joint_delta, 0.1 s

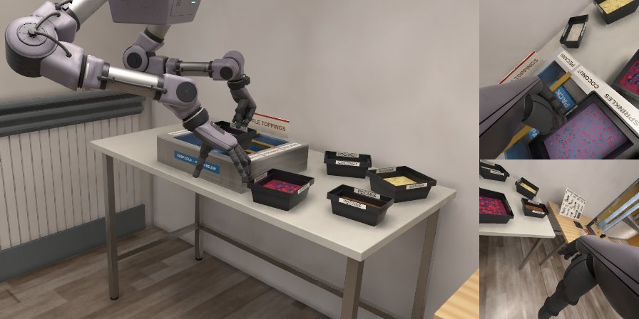R joints -38 54 127 -153 42 -157, 269 -281 1014, 0 0 -100, 97 25 0, 96, tips 15 -12 123, 26 105 124, 5 106 125, -16 106 122, -40 102 103. L joints -40 -2 133 -14 -82 55, 185 293 988, -18 -29 -94, -54 -77 35, 0, tips 15 -39 124, 21 -53 126, 5 -53 124, -11 -50 122, -29 -49 110. Torso joints 670. Base. Camera 560 -1374 1427, -21 93 -31, 97 23 4

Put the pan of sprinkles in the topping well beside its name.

R500499500499500499500t500500500i500500500r500500500 L497502498504502503501t504468483i498519491m500507496r500505498l500500500 B500500500
